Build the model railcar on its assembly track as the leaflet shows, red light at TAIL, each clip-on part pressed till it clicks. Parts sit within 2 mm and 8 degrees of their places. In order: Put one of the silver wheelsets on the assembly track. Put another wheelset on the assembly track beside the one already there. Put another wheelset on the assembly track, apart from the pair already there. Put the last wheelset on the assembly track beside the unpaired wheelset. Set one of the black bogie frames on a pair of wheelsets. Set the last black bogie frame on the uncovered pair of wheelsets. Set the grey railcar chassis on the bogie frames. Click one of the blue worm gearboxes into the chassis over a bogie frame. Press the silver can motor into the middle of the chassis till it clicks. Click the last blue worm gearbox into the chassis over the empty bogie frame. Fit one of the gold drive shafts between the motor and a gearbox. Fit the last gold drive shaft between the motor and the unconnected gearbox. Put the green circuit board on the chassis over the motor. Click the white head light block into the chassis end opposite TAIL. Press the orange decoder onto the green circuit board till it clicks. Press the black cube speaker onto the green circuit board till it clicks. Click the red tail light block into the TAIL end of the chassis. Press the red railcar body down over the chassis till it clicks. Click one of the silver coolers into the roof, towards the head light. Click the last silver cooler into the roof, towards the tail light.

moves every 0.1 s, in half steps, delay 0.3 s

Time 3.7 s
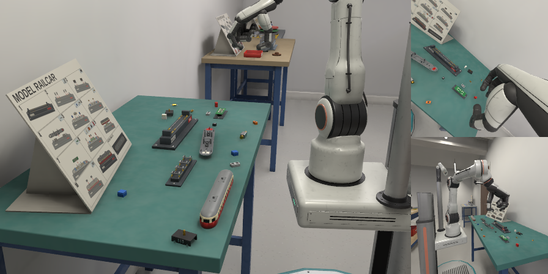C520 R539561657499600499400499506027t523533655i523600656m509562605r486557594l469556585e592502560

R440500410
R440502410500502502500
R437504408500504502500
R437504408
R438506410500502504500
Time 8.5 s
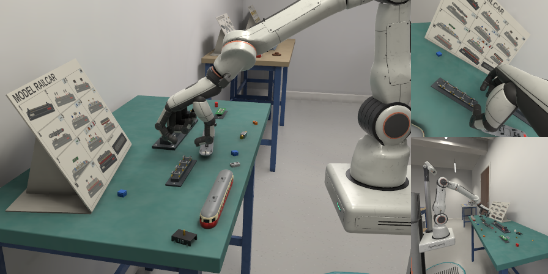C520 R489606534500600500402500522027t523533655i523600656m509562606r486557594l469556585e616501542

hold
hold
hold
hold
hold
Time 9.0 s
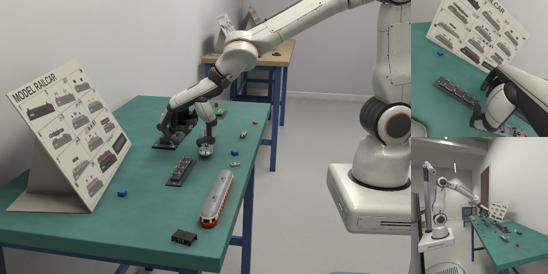C520 R489606534500600500402500522027t523533655i523600656m509562606r486557594l469556585e616501542

hold
R498510500
R494522501
R496534500
R500538502
R502538502
R502534502
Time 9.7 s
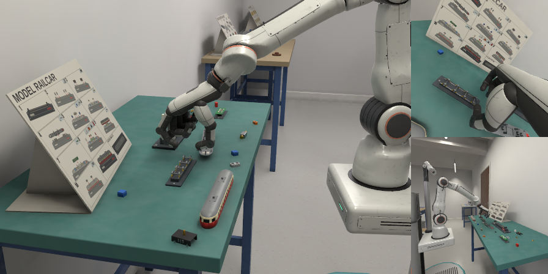C520 R488610534500600500402500522027t523533655i523600656m509562606r486557594l469556585e615501541

R502526500
R502518500
R502512500
R502510502
R502508502
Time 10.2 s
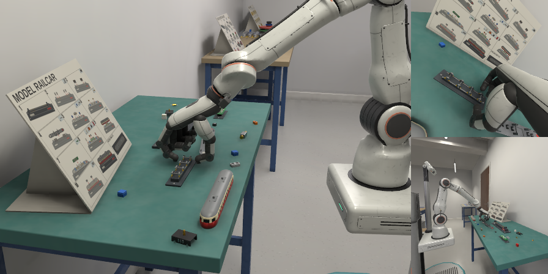C520 R488619534500600500402500522027t523533655i523600656m509562606r486557594l469556585e610502541

R502508502
R502506502500502500500
hold
Ri500501501
Rt501500500
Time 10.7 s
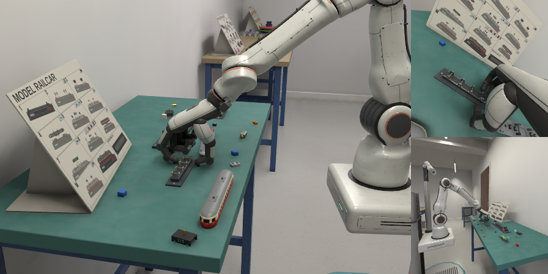C520 R488621534500600500402500522027t523533655i524600655m509562606r486557594l469556585e609502541

Ri500501502
R502494502
R504482502i499501502
R502474500
R500474500i500500499
hold
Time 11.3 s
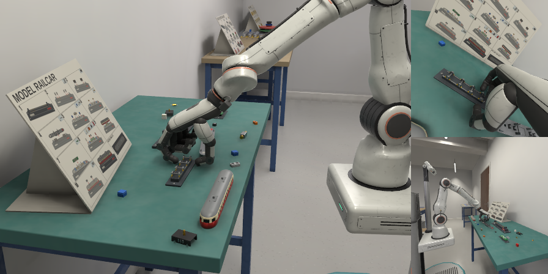C520 R488620534500600500403500523027t524533654i523601657m509562606r486557594l469556585e610502541

R502496502
hold
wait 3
R500498502t500505500i500497500
Rt500507500i500495500
hold
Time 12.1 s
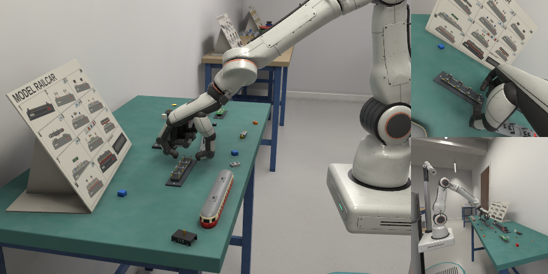C520 R488616534500600500403500523027t524533654i523601656m509562606r486557594l469556585e611502541

Ri500495500
Ri500495500
Rt500501500i500495500
Rt501502500i501495500
Rt501502500i501495500
